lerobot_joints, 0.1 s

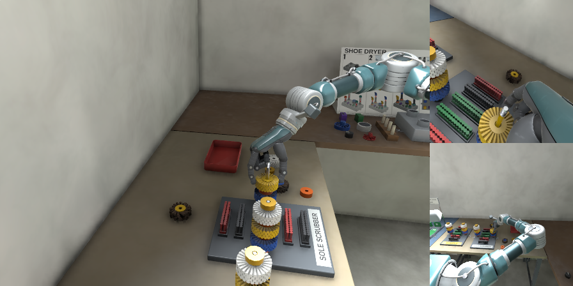R joints 110 58 -115 96 104 -39 27, 600 -177 106, -9 36 -93, 98 22 -1, 37, tips 15 11 124, 15 82 125, 6 45 62, -10 43 56, -22 42 51. Torso joints 593. Base. Camera 649 488 538, 12 -88 -45, -99 -13 1
{"j1.pos": 109.7, "j2.pos": 58.4, "j3.pos": -115.5, "j4.pos": 96.1, "j5.pos": 103.7, "j6.pos": -39.0, "j7.pos": 27.1, "grip.pos": 39, "thumb_x.pos": 15.1, "thumb_y.pos": 11.5, "thumb_z.pos": 124.3, "index_x.pos": 14.8, "index_y.pos": 81.7, "index_z.pos": 125.3, "middle_x.pos": 6.2, "middle_y.pos": 45.3, "middle_z.pos": 62.5, "ring_x.pos": -10.1, "ring_y.pos": 42.6, "ring_z.pos": 55.9, "little_x.pos": -22.1, "little_y.pos": 41.7, "little_z.pos": 50.7, "t1.pos": 593.4, "forward.pos": 0.0, "left.pos": 0.0, "turn_left.pos": 0.0}

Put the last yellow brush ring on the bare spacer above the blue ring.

{"j1.pos": 112.0, "j2.pos": 60.4, "j3.pos": -113.7, "j4.pos": 95.2, "j5.pos": 107.3, "j6.pos": -43.0, "j7.pos": 23.0, "grip.pos": 43, "thumb_x.pos": 15.0, "thumb_y.pos": 7.4, "thumb_z.pos": 124.3, "index_x.pos": 14.8, "index_y.pos": 85.1, "index_z.pos": 125.3, "middle_x.pos": 6.3, "middle_y.pos": 44.8, "middle_z.pos": 64.4, "ring_x.pos": -10.5, "ring_y.pos": 42.1, "ring_z.pos": 56.6, "little_x.pos": -22.0, "little_y.pos": 41.2, "little_z.pos": 52.1, "t1.pos": 593.4, "forward.pos": 0.0, "left.pos": -0.1, "turn_left.pos": 0.0}
